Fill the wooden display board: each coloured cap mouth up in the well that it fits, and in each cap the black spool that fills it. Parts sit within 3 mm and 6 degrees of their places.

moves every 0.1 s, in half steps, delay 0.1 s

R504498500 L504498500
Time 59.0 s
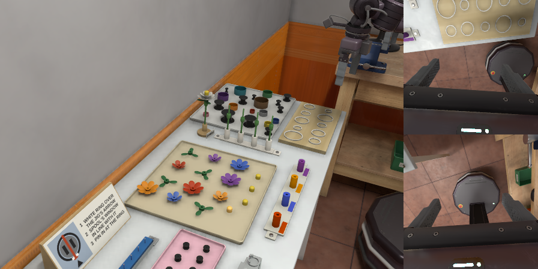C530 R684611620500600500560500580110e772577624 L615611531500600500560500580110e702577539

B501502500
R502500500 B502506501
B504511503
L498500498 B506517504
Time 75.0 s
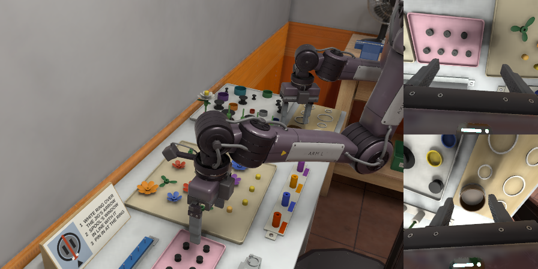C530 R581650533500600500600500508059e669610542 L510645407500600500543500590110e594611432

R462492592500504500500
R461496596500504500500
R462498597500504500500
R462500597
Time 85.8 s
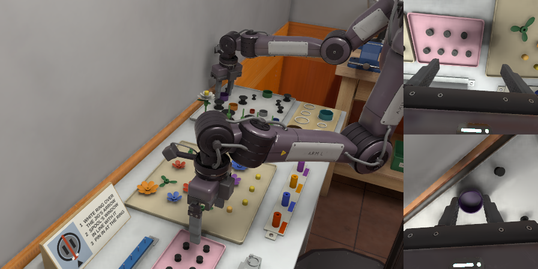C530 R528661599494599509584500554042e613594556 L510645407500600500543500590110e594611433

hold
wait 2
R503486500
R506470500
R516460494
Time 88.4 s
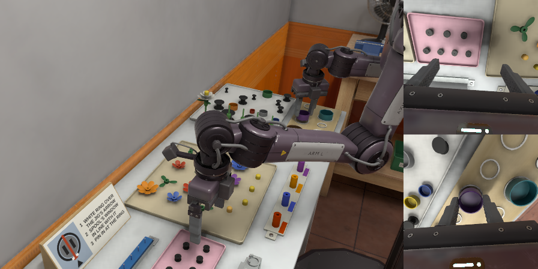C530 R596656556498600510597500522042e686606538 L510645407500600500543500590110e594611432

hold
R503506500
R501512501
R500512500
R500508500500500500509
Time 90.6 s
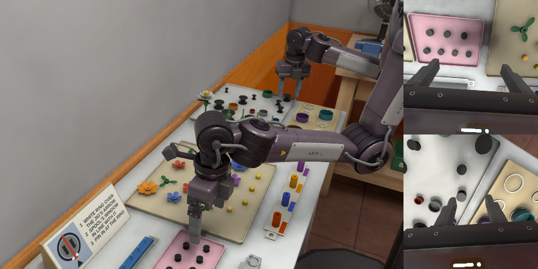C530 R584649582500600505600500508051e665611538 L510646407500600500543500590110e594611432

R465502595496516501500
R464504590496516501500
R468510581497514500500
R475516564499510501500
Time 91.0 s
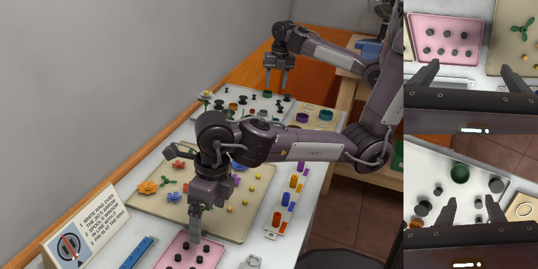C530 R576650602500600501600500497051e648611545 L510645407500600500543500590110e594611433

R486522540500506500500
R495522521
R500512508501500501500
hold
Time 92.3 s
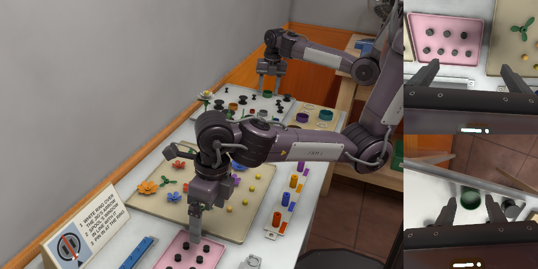C530 R573661610500600500600500493051e639609549 L510645407500600500543500590110e594611433

hold
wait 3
R501500499500500500497
hold
hold
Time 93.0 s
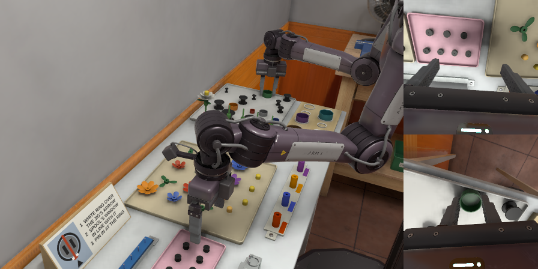C530 R573661610500600500600500493038e639609549 L510645407500600500543500590110e594611433

R503484500
R504468496
R509460483500502500500
R517464465500504500500
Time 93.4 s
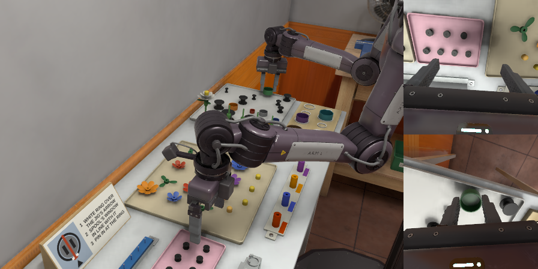C530 R573657609500600500600500493038e640609549 L510645407500600500543500590110e594611433

R527470440500506500500
R536480418500508500500
R541488405500510500500
R542494401500512500500
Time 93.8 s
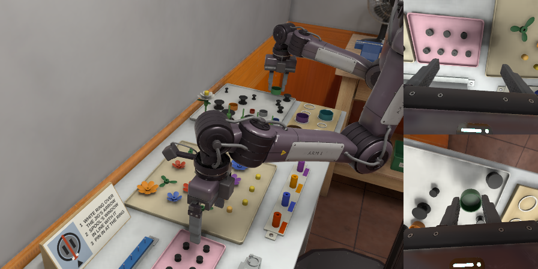C530 R580651592500600501599500486038e654611542 L510645407500600500543500590110e594611433

R542498401500512500500
R542500401497512500500
R544500403497512500500
R544498403500512500500
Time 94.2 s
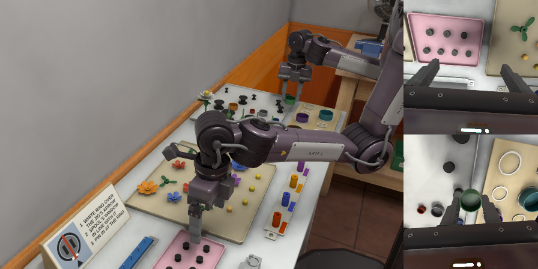C530 R588651573500600500598500478038e666611537 L510645407500600500543500590110e594611433

R544498403500512500500
R544500403499512499500
R542500404499512499500
R539500410499510501500
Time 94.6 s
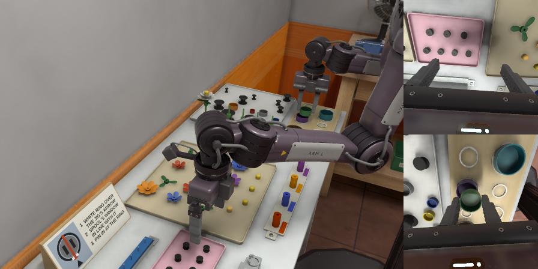C530 R598651551500600501595500469038e683607538 L510645407500600500543500590110e594611432

R534508422499508501500
R528518439500506500500
R516524464500504500500
R506524483
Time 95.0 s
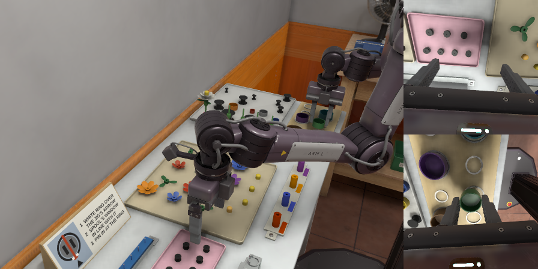C530 R604653536500600501593500464038e692602545 L510645407500600500543500590110e594611432

R505514493
hold
hold
hold
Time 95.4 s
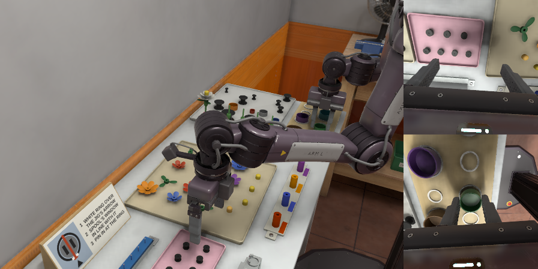C530 R605656534500600501593500464038e693601544 L510645407500600500543500590110e594611432

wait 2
R499500501
hold
R501500501
hold
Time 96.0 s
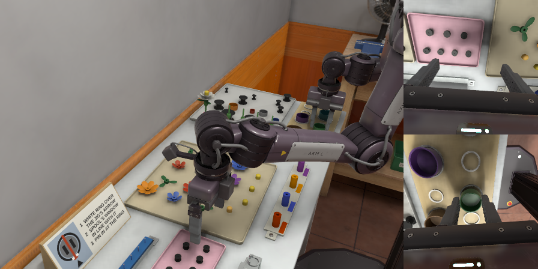C530 R604656535500600500593500464038e692602544 L510645407500600500543500590110e594611432

hold
R503504500
R506510500
R504512502
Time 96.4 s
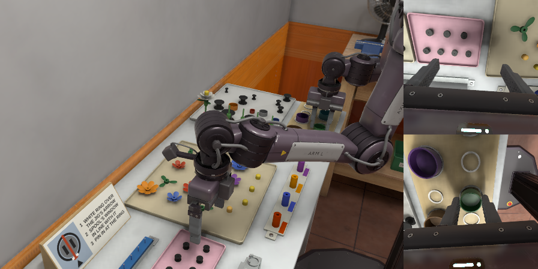C530 R605657535500600500593500464038e692602544 L510645407500600500543500590110e594611432

R503510500500500500509
R501506499
hold
hold
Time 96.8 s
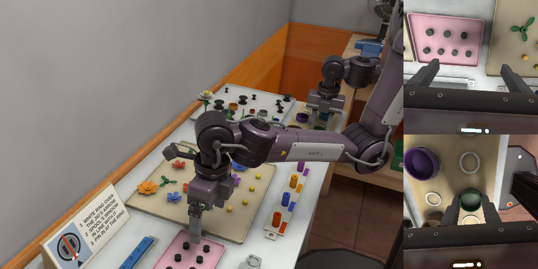C530 R605659535500600500593500464038e693602542 L510645407500600500543500590110e594611432

hold
hold
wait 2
R501484501
R500468503
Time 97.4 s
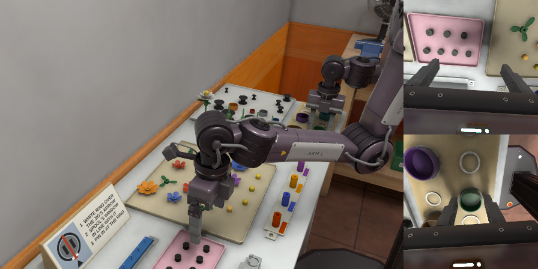C530 R605659534500600500593500464047e693602542 L510645407500600500543500590110e594611432

R488462511500502500500
R472464520500504500500
R448472535500508500500
R429482547499510499500
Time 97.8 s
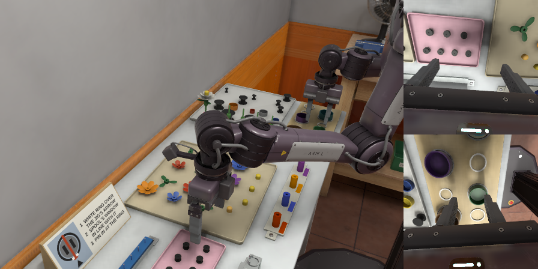C530 R600651538500600501592500462047e689603546 L510645407500600500543500590110e594611432

R417490555499512499500
R414496557500514500500
R415498559500514503500
R415498559500514503500
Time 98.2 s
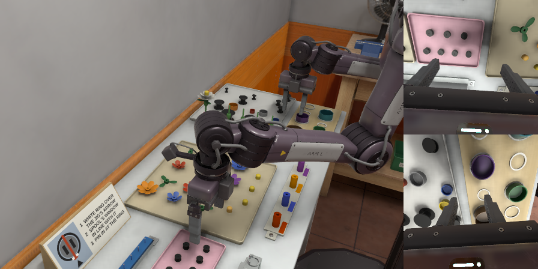C530 R581649550501600500588499453047e670610543 L510646407500600500543500590110e594611432

R414498557501514501500
R414500557501512501500
R414500560500512500500
R415498559500514500500
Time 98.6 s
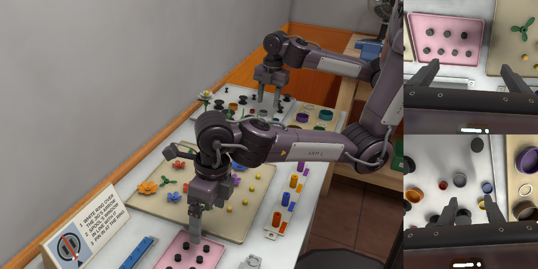C530 R562649563500600500583500444047e650611544 L510646407500600500543500590110e594611432

R416500556501514501500
R420506555501514501500
R434510547500512503500
R449516536500508503500
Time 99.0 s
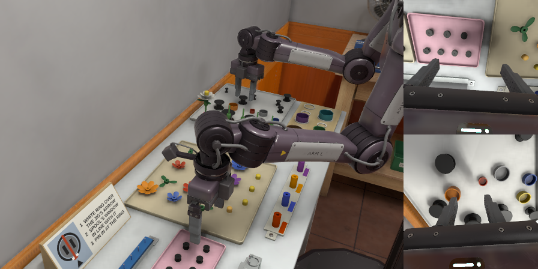C530 R542651576501600499576499435047e625604546 L510646407500600500543500590110e594611433

R468520524501504501500
R485520514
R497514506
hold
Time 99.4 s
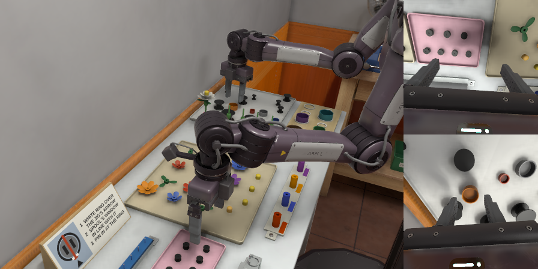C530 R537655579501600500575499434047e620601547 L510646407500600500543500590110e594611433

hold
hold
R501498501
hold
R503506500
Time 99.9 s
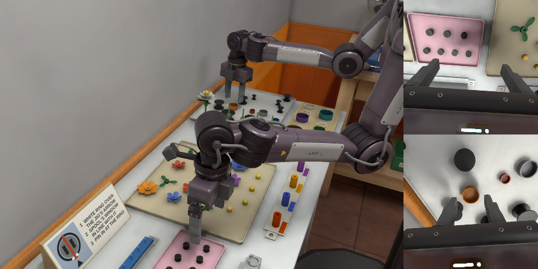C530 R537655579500600500575500434047e619601546 L510646407500600500543500590110e594611433

R503522500
R503530500
R503528500
R503518500501500501485
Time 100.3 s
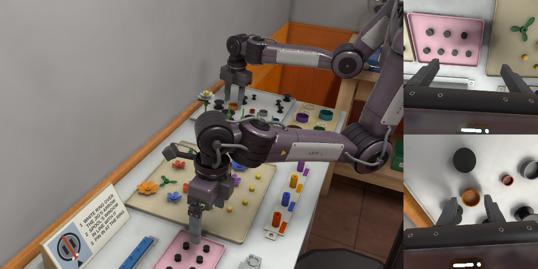C530 R537659579500600500575500434047e619601545 L510646407500600500543500590110e594611433

R503510500
hold
hold
hold
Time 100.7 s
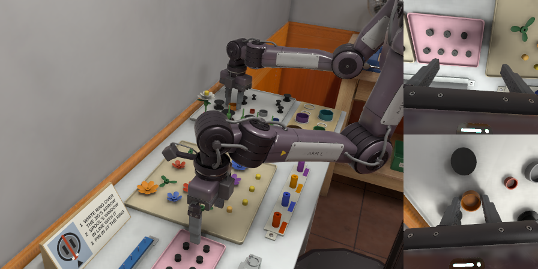C530 R537662579500600500575500434034e619602545 L510645407500600500543500590110e594611433

hold
R503498500500500500496
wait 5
R504498502
hold
hold
hold
R503484500
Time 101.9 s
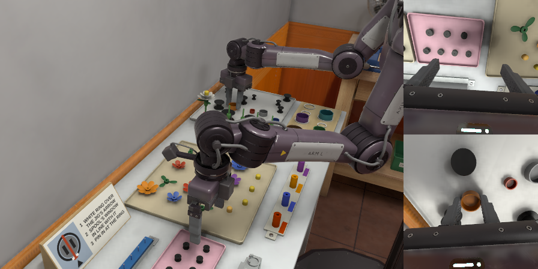C530 R537662579500600500575500434034e619602545 L510646407500600500543500590110e594611433

R506468500
R520460504
R539462505500502500500
R569470504
